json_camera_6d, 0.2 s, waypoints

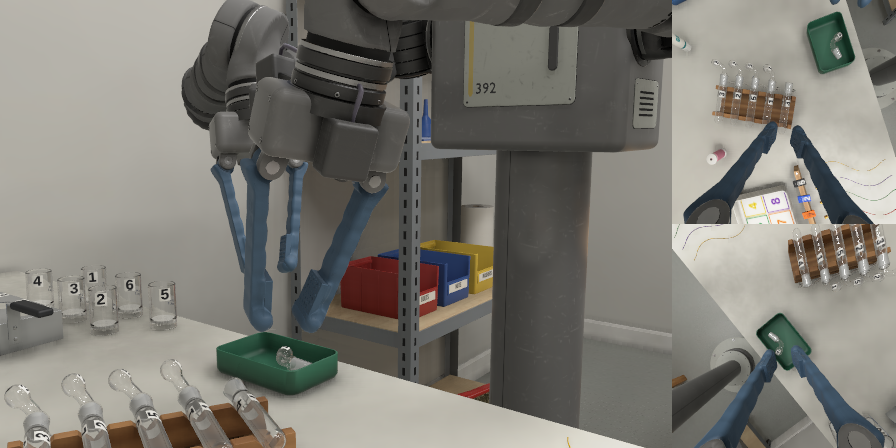R -74 40 720, 10 99 -10, -93 6 -35, 24. L -38 62 492, -24 92 31, 90 9 42, 22. Camera 267, -1 -99 -14
{"right": {"position": [-0.074, 0.040, 0.720], "rotation": [0.341, -0.126, -0.931, -0.935, 0.056, -0.350], "gripper": 0.024}, "left": {"position": [-0.038, 0.062, 0.492], "rotation": [-0.360, -0.379, 0.853, 0.902, 0.093, 0.422], "gripper": 0.022}}

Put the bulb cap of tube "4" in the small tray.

{"done": true}
